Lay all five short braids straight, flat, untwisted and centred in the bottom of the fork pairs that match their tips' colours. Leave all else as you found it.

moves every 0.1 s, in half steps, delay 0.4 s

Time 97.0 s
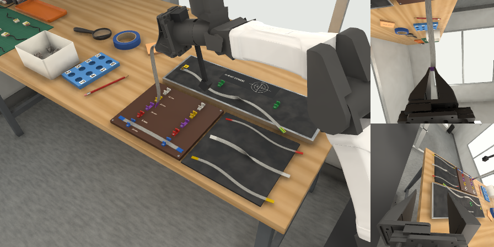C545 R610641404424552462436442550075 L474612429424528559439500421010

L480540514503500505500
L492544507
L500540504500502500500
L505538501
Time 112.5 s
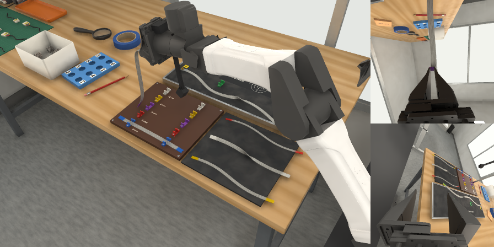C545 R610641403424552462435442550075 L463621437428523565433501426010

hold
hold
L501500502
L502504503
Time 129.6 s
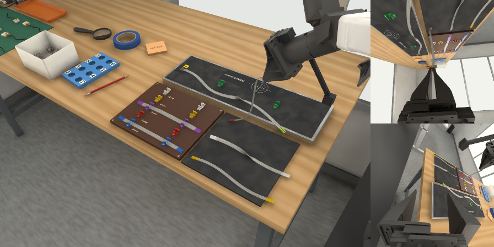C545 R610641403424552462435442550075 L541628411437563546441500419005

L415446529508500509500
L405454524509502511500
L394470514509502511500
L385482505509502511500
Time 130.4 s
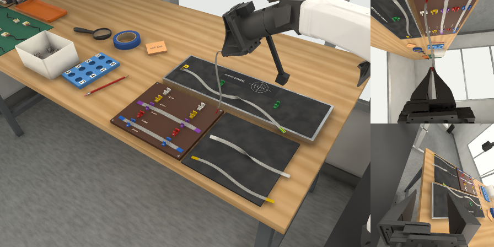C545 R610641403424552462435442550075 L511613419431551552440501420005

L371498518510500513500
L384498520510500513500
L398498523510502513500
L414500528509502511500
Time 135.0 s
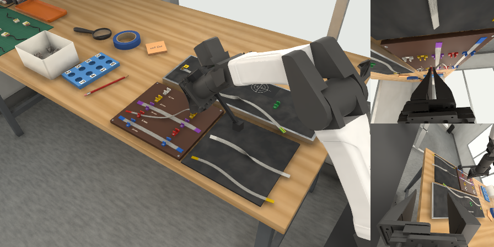C545 R610641403424552462436442550075 L497663421446573541440501420005

L447470450498500497500
L445468451
L453472456498500497500
L465482468
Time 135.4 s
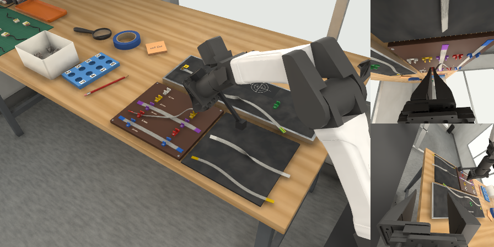C545 R610641403424552462435442550075 L497663421446574541440501420005

L481492479498500497500
L501508486498500497500
L514518489496502498500
L519528489495502496500
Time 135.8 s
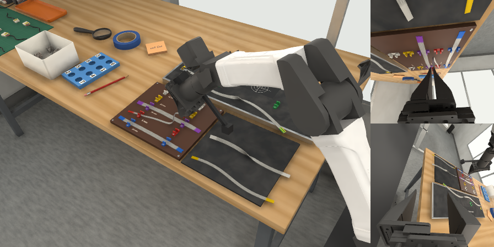C545 R610641403424552462435442550075 L487658412448575540440501420005

L517528490
L510518494
hold
hold
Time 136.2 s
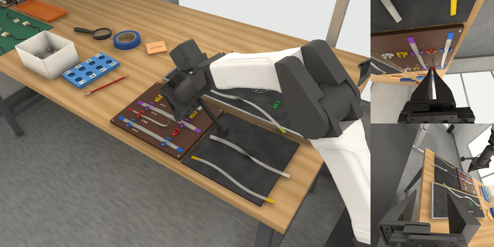C545 R610641404424552462435442550075 L486658409449577538440501420005

hold
L504504500501500497500
L507512496498500497500
L510520494497500495500
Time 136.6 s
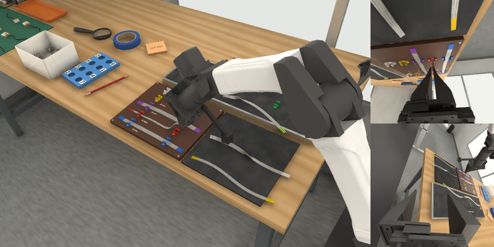C545 R610641404424552462436442550075 L489663407451579537440500420005

L513526490495500491500
L512528488490500487500
L511526487488500484500
L508522490488498484500
L506518494488498484500
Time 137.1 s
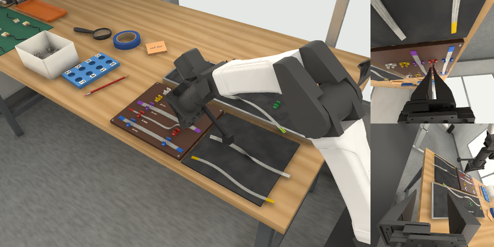C545 R610641403424552462436442550075 L490665406452580537440501420005

L505514497488500484500
L505512497488500484500
L505510497490500487500
L502506496492500491500
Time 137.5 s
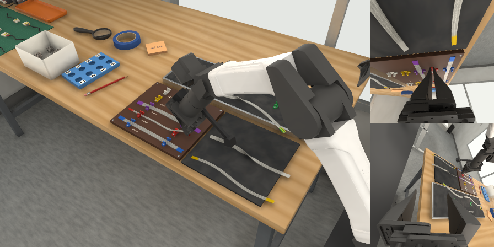C545 R610641403424552462435442550075 L492669404460586531440501420005

hold
L502502499
hold
hold
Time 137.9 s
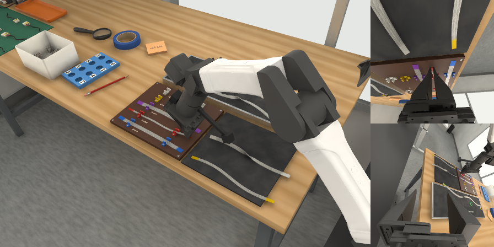C545 R610641404424552462436442550075 L492671404468592524441501420005

hold
L495502491
L491502485
L492502486
L494502490497500499518
hold
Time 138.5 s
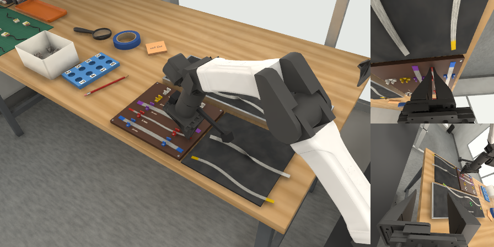C545 R610641404424552462436442550075 L493672404470593523441501420005

hold
hold
L500496496
L508474493
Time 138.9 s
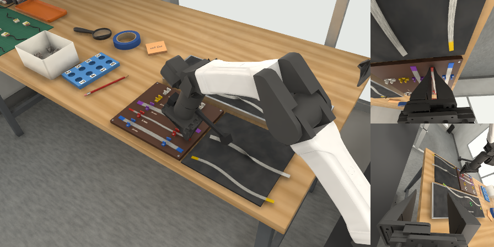C545 R610641403424552462435442550075 L492672402471593524440502420017

L516450488
L526440478
L538448466
L555466447501498502500
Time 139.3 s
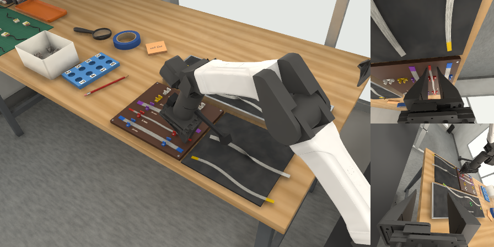C545 R610641404424552462435442550075 L492671402471593523441501420023

L569486432502496503500
L583496412503494505500
L590498400504494507500
L588496397504492507500
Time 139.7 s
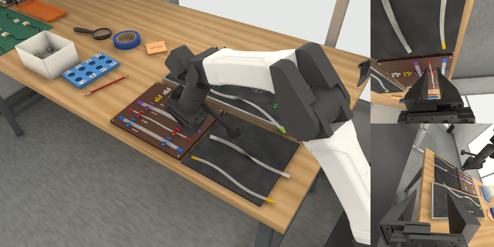C545 R610641404424552462436442550075 L497662397471593523441501420023

L585496401503492505500
L580500411503492505500
L574504424503494505500
L566516431502494503500
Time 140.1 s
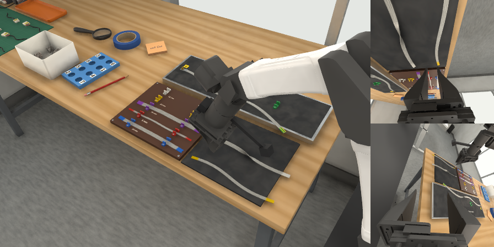C545 R610641403424552462436442550075 L513660381466591524443501418023

L560526437500494504500
L556534441
L549536450502496503500
L539534460
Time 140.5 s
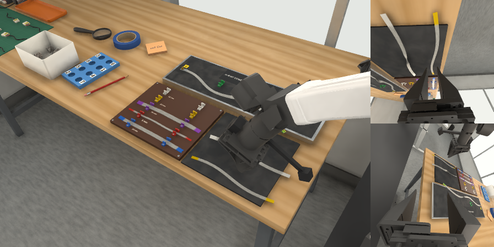C545 R610641403424552462435442550075 L528660365462589525447501415023

L526526473
L512514486
hold
hold
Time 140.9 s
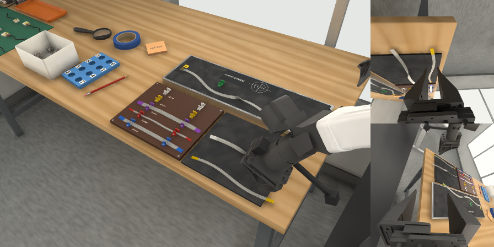C545 R610641404424552462436442550075 L538667355460588524449500414023

hold
L500506500
L499512498
L501520497
L502524496
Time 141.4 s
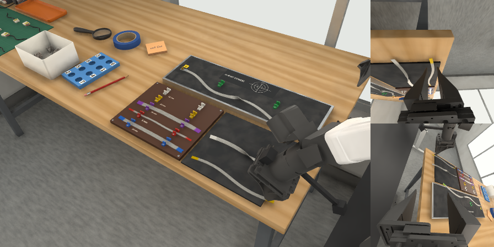C545 R610641403424552462435442550075 L541669353460588524449501414023

L501524497
L501520497
L500514500
L500508500
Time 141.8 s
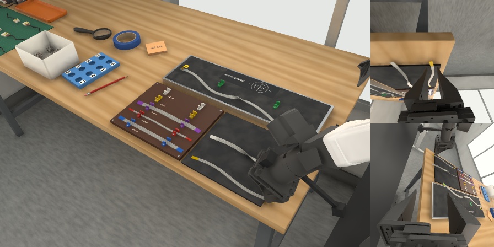C545 R610641403424552462436442550075 L541673352460588524449501414023

hold
L500504500
L500504500500500500485
hold
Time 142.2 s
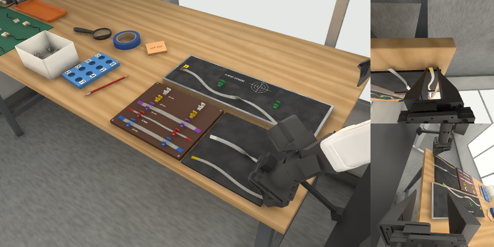C545 R610641404424552462435442550075 L541675352459588524449501414023

hold
hold
L499496503501500502500
L498482504
L491458505503500505500
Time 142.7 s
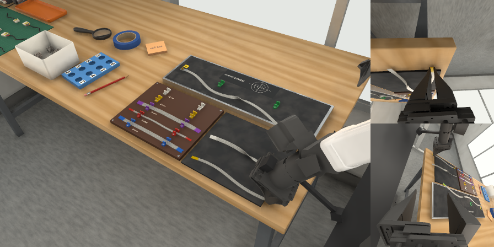C545 R610641403424552462435442550075 L541675352459588524449500414007

L485430509504500507500
L479412512505500509500
L479406515506500510500
L470406520507502512500
L460404531508504514500
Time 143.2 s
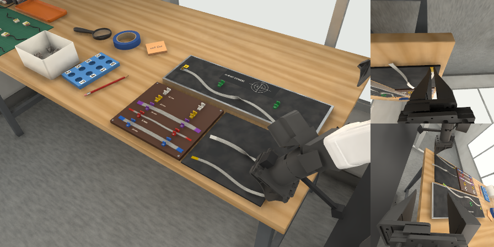C545 R610641403424552462436442550075 L540670352458587525449500414007

L452402540509506515500
L447410548510506517500
L443420552514508520500
L440436556515510521500
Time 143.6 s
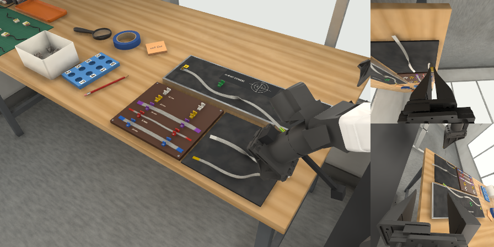C545 R610641404424552462435442550075 L535653356452583529449501414007

L443450552515510521500
L449462547514508520500
L462474534510504513500
L481486518504502507500
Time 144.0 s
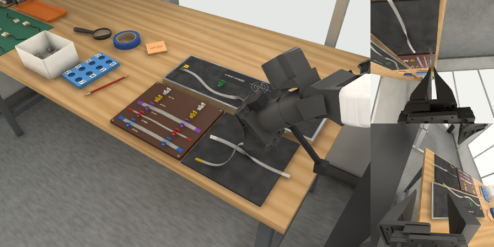C545 R610641403424552462435442550075 L525636365444574538445501417007

hold
hold
hold
hold
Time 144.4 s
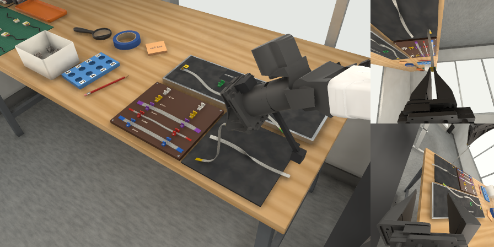C545 R610641403424552462436442550075 L516630373439565545441501419007

L489490509502500503500
L480480517504502507500
L470472527507502508500
L462466534507500508500
L455456550508500509500
L453450565510502513500
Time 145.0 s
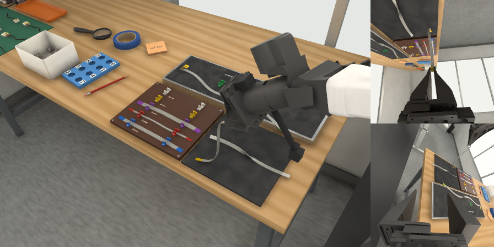C545 R610641404424552462435442550075 L515629374438563546441501419007

L451450578511502514500
L452458584511500514500
L457470595511500514500
L459480603512500516500
